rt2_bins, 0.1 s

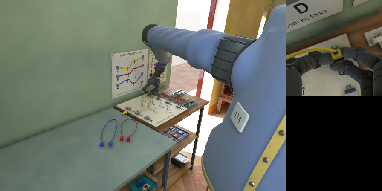R 191 -1249 41, 22 -35 -91, -94 -32 -11, 1, tips 0 -12 158, 15 21 160, -15 2 157. Base. Camera 399 287 684, -10 -91 -40, -100 8 5

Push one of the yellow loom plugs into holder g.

0 128 127 128 135 121 127 255 128 128 128 128 128 128 128 128 128 128 128 128
